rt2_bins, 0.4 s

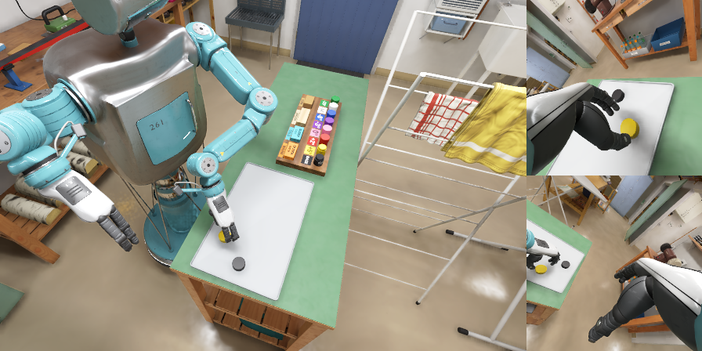R 368 -330 308, 0 0 -100, 100 0 0, 96, tips 15 -12 123, 21 106 124, 4 106 125. L 454 -118 58, 0 0 -100, -96 28 0, 48, tips 15 -15 124, 24 -78 125, 7 -78 125. Base. Camera 745 -373 797, -34 53 -78, 81 58 4

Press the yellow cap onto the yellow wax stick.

0 128 128 128 128 128 128 0 128 128 128 128 128 128 128 128 128 127 129 108 130 129 128 129 128 127 128 128 129 128 128 129 128 128 128 128
